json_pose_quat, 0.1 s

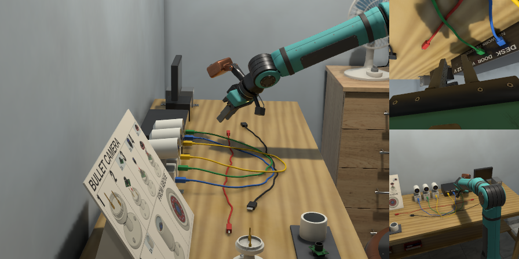R 764 173 87, 62 -15 -77, 25 97 1, 29. Base. Camera 117 1820 617, 40 -86 -31, -91 -42 1
{"arm": {"position": [0.764, 0.173, 0.087], "rotation": [0.337, 0.118, 0.933, -0.039], "gripper": 0.029}, "base": [0.000, 0.000, 0.000]}

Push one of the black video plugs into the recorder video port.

{"arm": {"position": [0.757, 0.128, 0.086], "rotation": [0.333, 0.205, 0.917, -0.076]}}
